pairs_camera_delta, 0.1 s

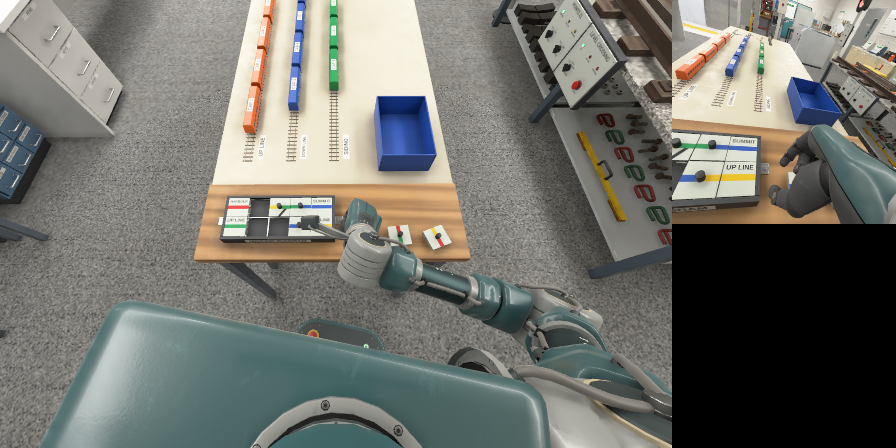R 19 -1 642, -28 21 94, 41 -86 31, 16, tips 15 25 124, 15 68 126, 7 44 74, -10 40 66, -22 39 59. Base. Head 11 66. Camera 676, 0 -41 -91

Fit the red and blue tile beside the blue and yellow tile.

position x=+43 y=+10 z=+4 rotation rx=+0.0 ry=+7.8 rz=+15.1 grip=-1 thumb thumb_x=+0 thumb_y=+0 thumb_z=+0 index index_x=+0 index_y=+0 index_z=+0 middle middle_x=+0 middle_y=+0 middle_z=+0 ring ring_x=+0 ring_y=+0 ring_z=+0 little little_x=+1 little_y=+0 little_z=-1 | base forward=+0 left=+0 turn_left=+0.0
